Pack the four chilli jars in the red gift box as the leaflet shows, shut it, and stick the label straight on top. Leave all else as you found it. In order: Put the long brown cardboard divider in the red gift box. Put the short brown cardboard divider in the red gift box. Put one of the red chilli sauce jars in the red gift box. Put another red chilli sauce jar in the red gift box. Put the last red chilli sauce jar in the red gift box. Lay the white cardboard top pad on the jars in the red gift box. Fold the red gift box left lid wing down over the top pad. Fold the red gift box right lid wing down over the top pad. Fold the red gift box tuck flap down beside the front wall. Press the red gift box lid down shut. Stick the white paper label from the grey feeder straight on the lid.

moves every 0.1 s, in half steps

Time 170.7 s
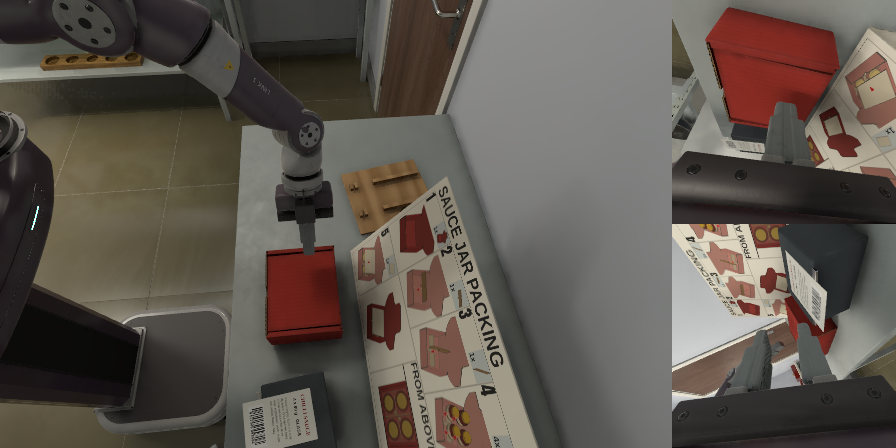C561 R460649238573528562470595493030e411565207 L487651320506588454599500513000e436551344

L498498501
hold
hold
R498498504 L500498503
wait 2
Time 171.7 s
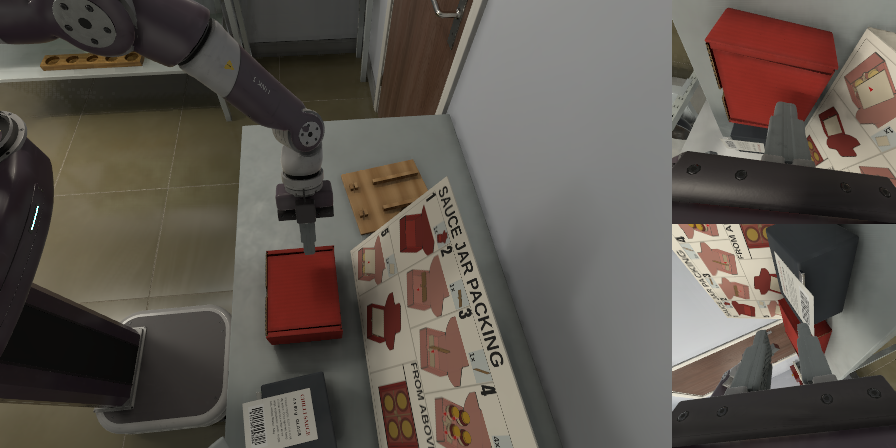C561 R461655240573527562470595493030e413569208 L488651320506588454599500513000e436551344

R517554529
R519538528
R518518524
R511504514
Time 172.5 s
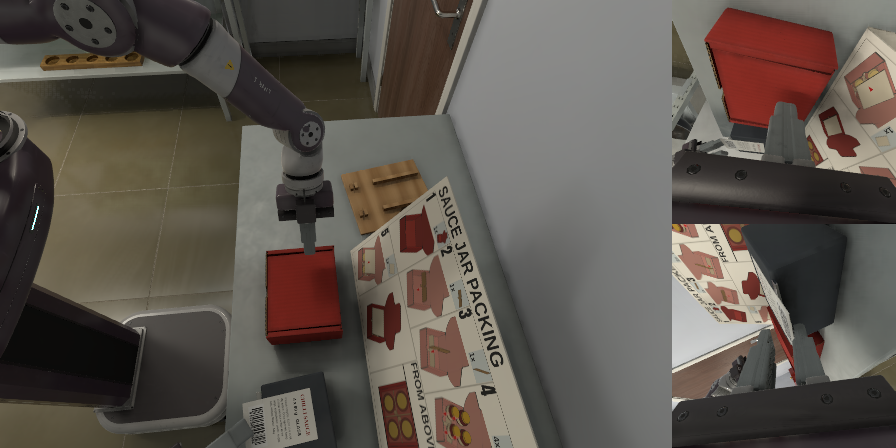C561 R466662246574528562470595494007e418578213 L488651320506588454599500513000e436551344

hold
hold
hold
hold
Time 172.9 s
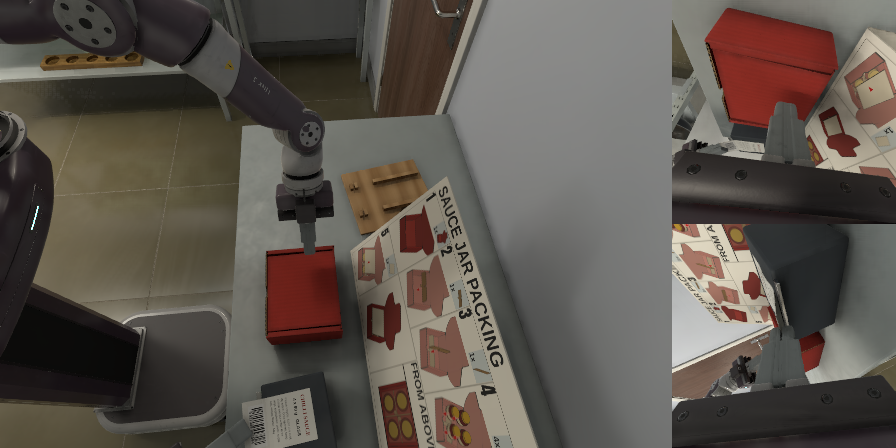C561 R466662246574527562470595493000e418578213 L488651320506588454599500513000e436551344

R500482503
R500460503
R498438501500500500500
R494430502
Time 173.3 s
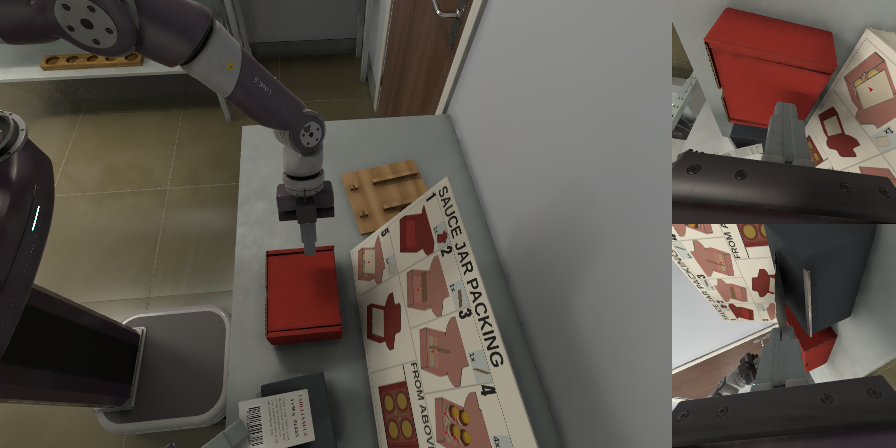C561 R466653246574528561470595493000e417570214 L488651320506588454599500513000e436551344

R498436514
R505448534e514452525 Le500504500
R517460568
R522472599
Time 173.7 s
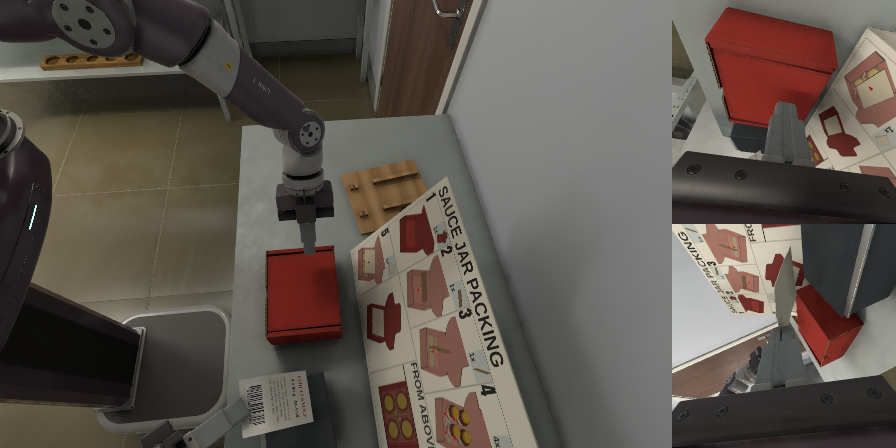C561 R468643255574528561469595493000e419559220 L488651320506588454599500512000e436551344

R521482617500502500500
R517486625500504500500
R511496627502506499500e527498625 Le500504500
R512504624500508497500e520510628
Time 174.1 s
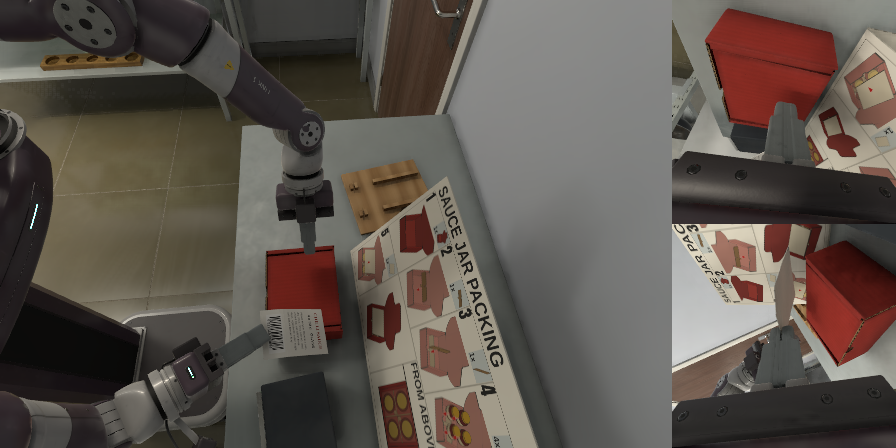C561 R473642282576528559469595495000e425557244 L488651320506588453599500513000e436551344

R511516617499510498500
R511520607500512500500
R507518582500512500500
R504514555500510500500
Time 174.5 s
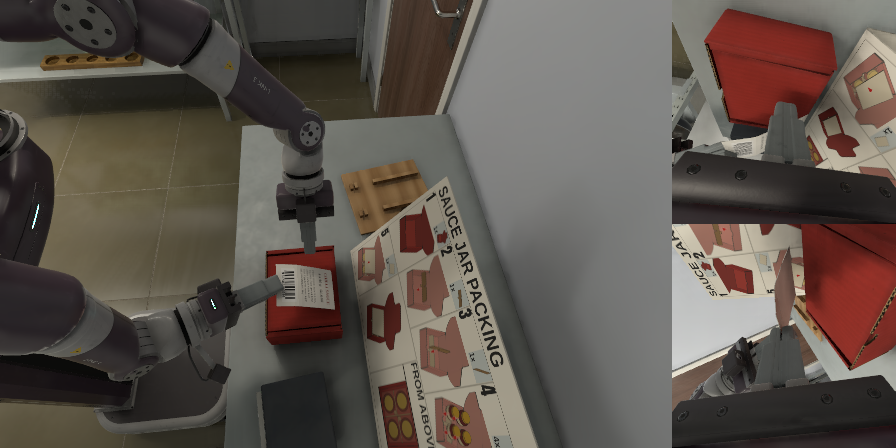C561 R476645301580528553469595497000e423561267 L488651320506588453599500513000e435551344

R502508526
hold
hold
hold
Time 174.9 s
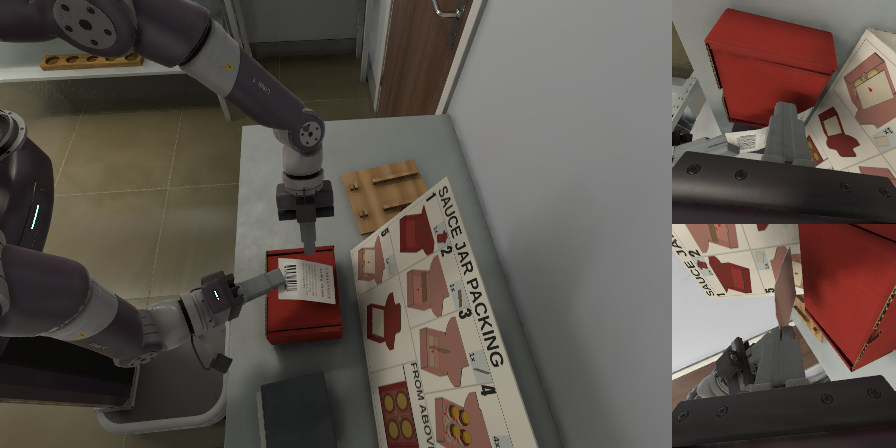C561 R476646304581528551469595498000e422562271 L488651320506588453599500513000e435551344

R497498500
hold
R494508499
R490526500500498500500
R484538499500496500500 L500502487
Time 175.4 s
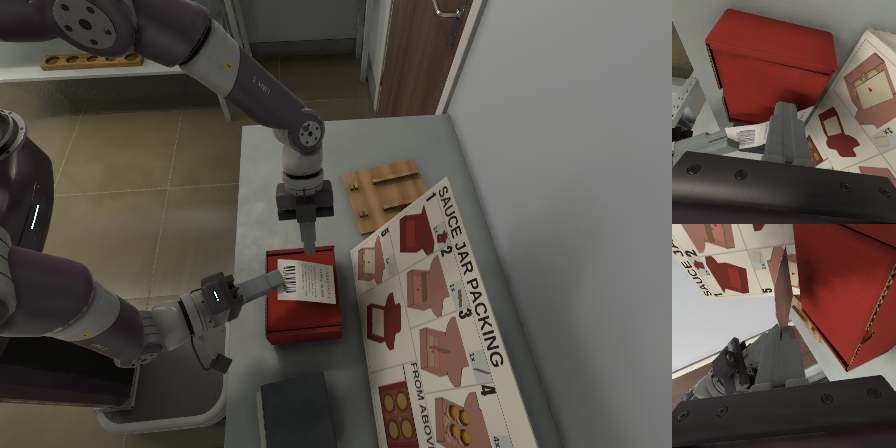C561 R475649304581528552469595497000e422565271 L488651320506588453599500513000e435551344

R482540499 L506508468
R482540496 L512516446500498500500
R485536497 L514522429500496500500
R490526497 L513530435
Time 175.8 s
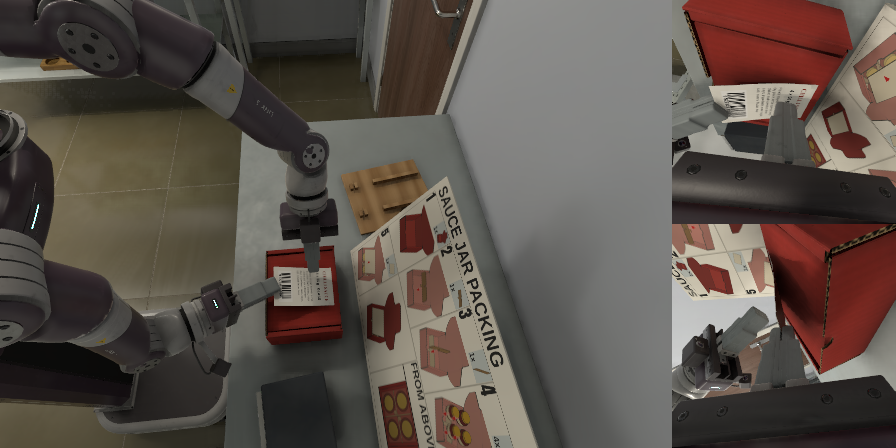C561 R473658304580528553469595497000e423573272 L490654310506588454599501514000e437555338

R494512499 L506538455
L500538477499498498500
L500530493
L499518498
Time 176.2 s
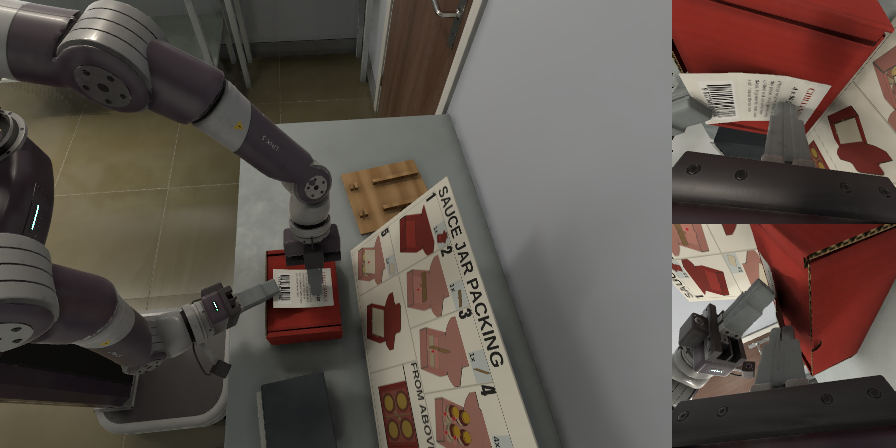C561 R472659304580528553469595497000e423575272 L491662304507588453599500515000e439562334

hold
hold
hold
R497498500500498500510
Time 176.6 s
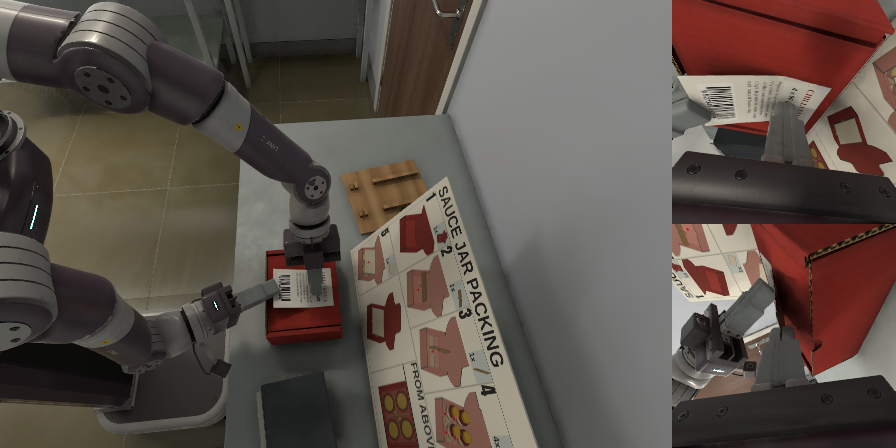C561 R472659304580528552469595497000e423575272 L491662304507588453599500515000e439562334

hold
R496498498500500500500
hold
R496498498
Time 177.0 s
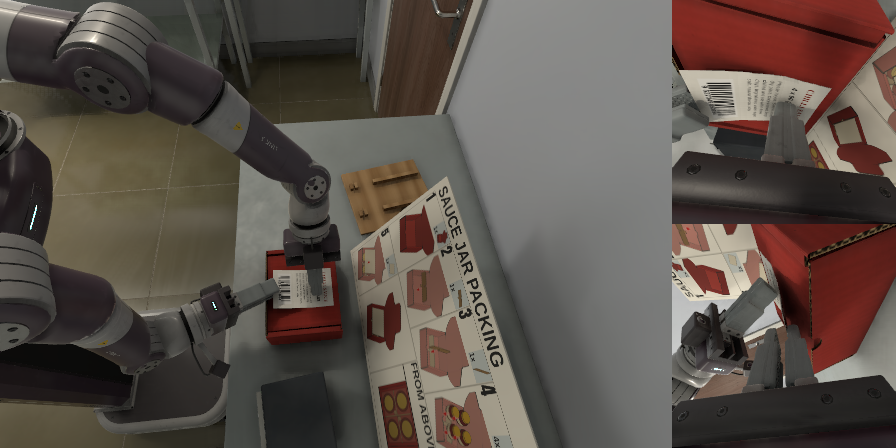C561 R472659304580528553469595497010e423575272 L491662304507588453599500515000e439562334

R482490486498500501500
R468476471496500505500 L497506500
R471458452487500520500 L490496497
R479442436477500535500 L480488497
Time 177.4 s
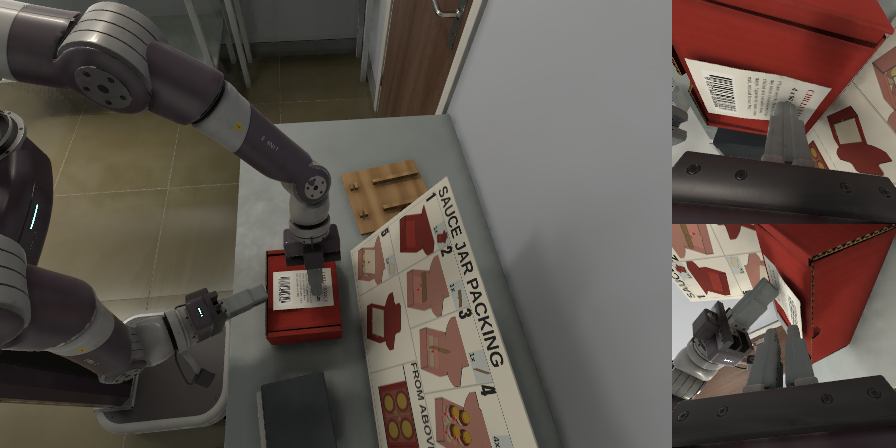C561 R467655298578535551463593493010e422566269 L491662304507588453599500515000e439562334

R483432428471500545500 L459488496
R481430426470500546540 L442496494
R483442438473500538540 L454508495
R489458456481500527540 L476516498
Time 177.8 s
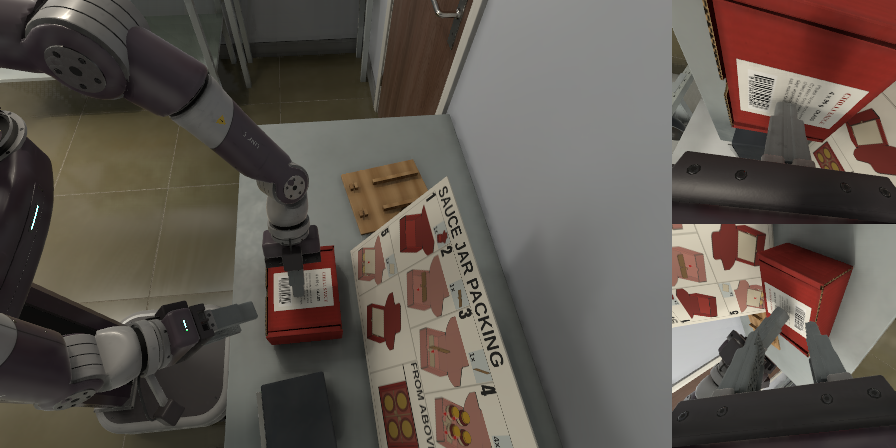C561 R463641283563566541438574476050e417535257 L482661303508588453599500515000e436556333

R497480477489500516500 L493512500
Le506496498
R502498499 L490494500
L479484499
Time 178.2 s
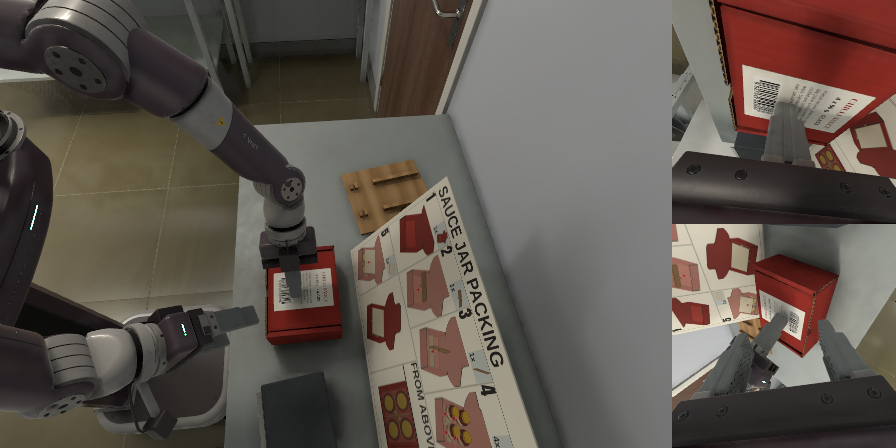C561 R463639280558572538433569472070e415530255 L481662303507588453599500515000e436556333

L458486494
L442500494
L454512495
L478518497
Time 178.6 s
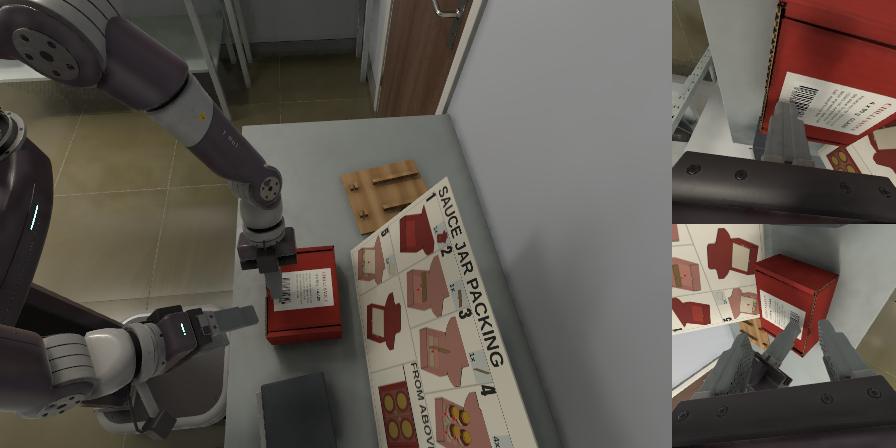C561 R463639280558572538433569472070e415530255 L472662301507588453599500515000e433552332

L493512500
L497506500
hold
hold
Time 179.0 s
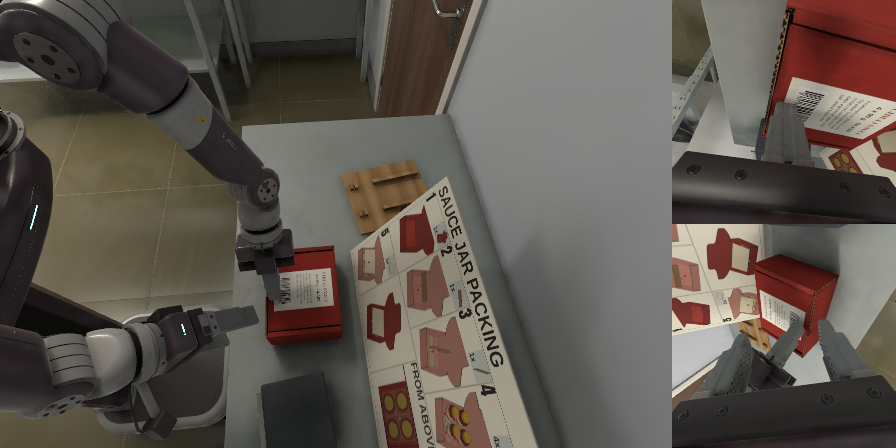C561 R463639280558572538433569472070e415530255 L471663301507588453599500515000e433552332

L497484502
L499460508500496500500
L505436529500490500500
L503426550500484500540
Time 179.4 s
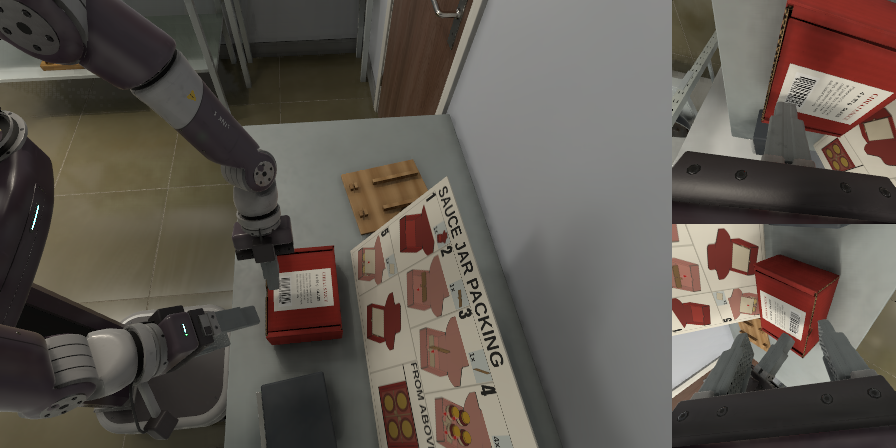C561 R463639280558572538433569473070e415530255 L472654305510588454598500520000e431546334

L506426564500480500540
L508434567501478502540
L507450555501482502530
L505464539500488500500
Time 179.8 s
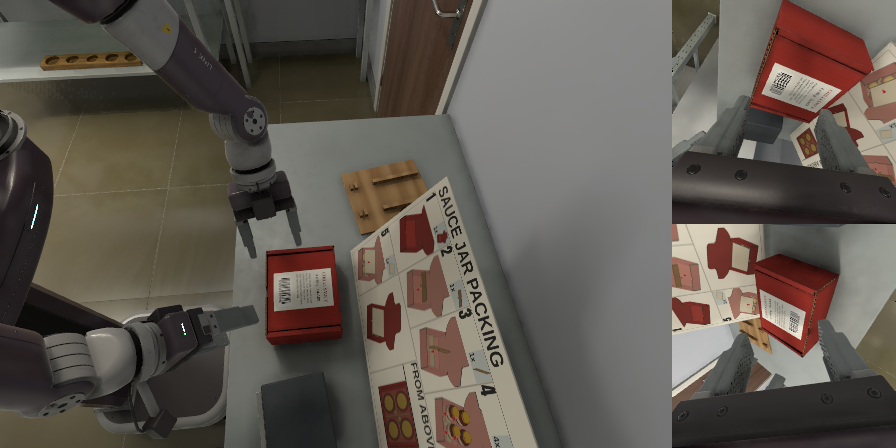C561 R463639280558572538433569472070e415530255 L473642318516588456594500533070e426534341

L503480520500494500500
hold
hold
hold
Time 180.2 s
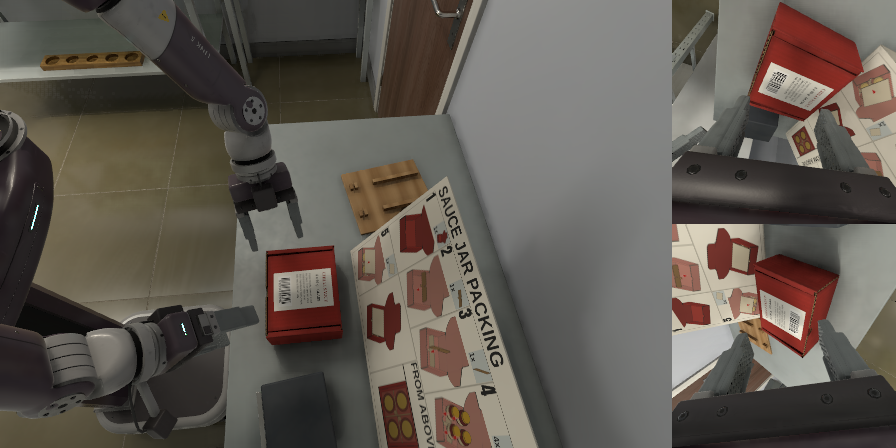C561 R463639280558572538433569472070e415530255 L474640319517588456594500535070e425533343

L497498500
hold
hold
hold
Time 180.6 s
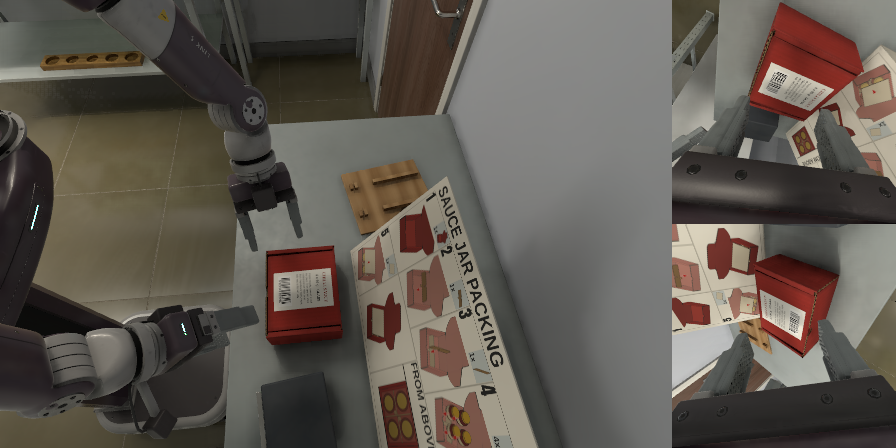C561 R463639280558572538433569472070e415530255 L474640319517588456594500535070e424533343

hold
hold
hold
hold
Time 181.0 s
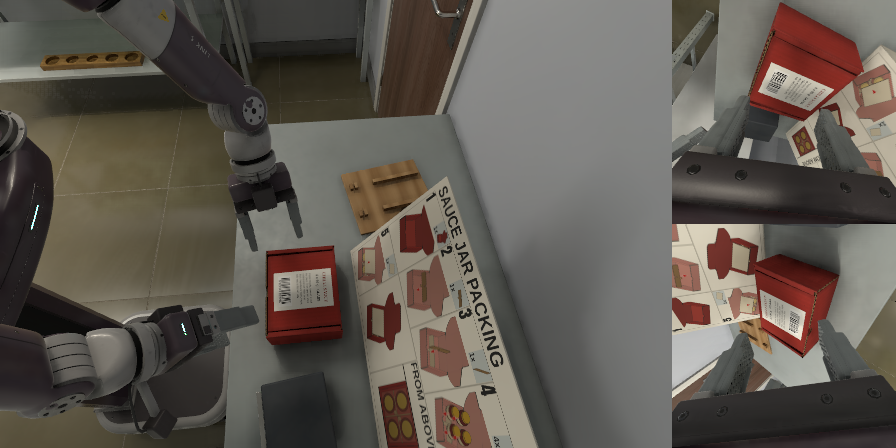C561 R463639280558572538433569472070e415530255 L474640319517588456594500535070e424533343

done
